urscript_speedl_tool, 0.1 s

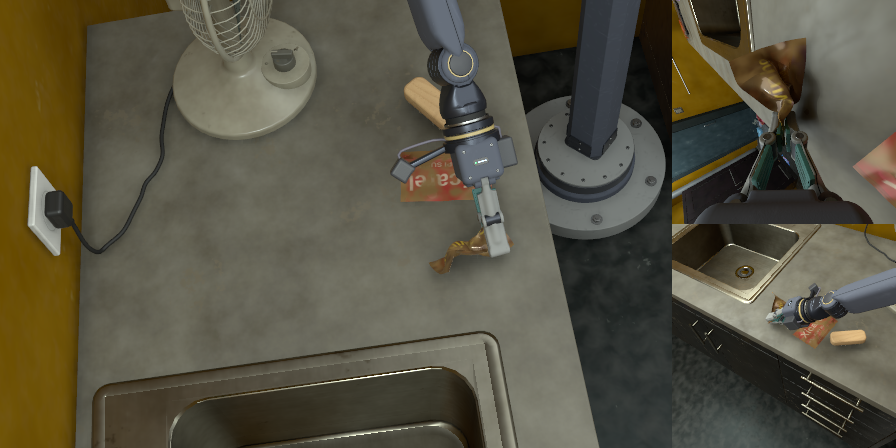R 40 1148 570, 17 62 -76, -14 78 60, 2. Camera 1171, -12 88 47, 99 14 0

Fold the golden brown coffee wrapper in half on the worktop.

speedl(in_tool([-0.009, -0.034, -0.002, 0.00, 0.00, 0.00]), a=5)
rq_move(182)
